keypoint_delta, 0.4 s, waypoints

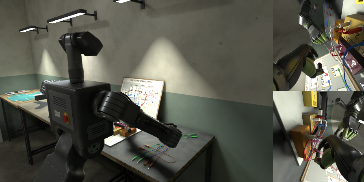R -49 482 1211, 31 61 73, -88 -10 47, 1, tips 18 34 106, 19 55 108, 7 45 63, -10 43 56, -22 42 51. L -129 403 1278, 70 44 56, -67 13 73, 12, tips 17 -28 106, 17 -66 108, 6 -43 74, -10 -40 67, -21 -39 60. Base. Camera 564, -1 21 98, 100 4 0

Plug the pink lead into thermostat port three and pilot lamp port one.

R499504492496500503504501499t500510495i502490494m500500500r500499500l500500500 L500500500497501504503500498t500500500i500500500m500500501r500500500l501500500 B500500500
